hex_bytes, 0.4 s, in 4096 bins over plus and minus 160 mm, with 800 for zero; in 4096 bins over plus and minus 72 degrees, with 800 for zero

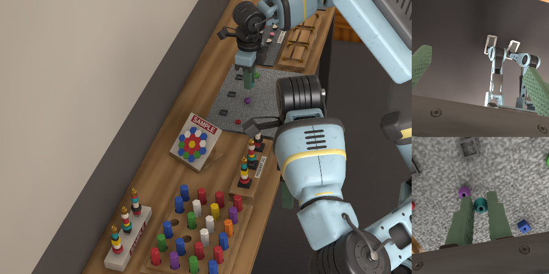R 64 1156 1546, 0 100 -1, 36 1 93, 17. L 124 947 944, 0 100 0, 30 0 95, 110. Base. Camera 2040, -3 66 75, 100 5 0

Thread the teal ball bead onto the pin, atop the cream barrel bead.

6714425FD7FB7FD7DAE3B800800800800800800000800800800
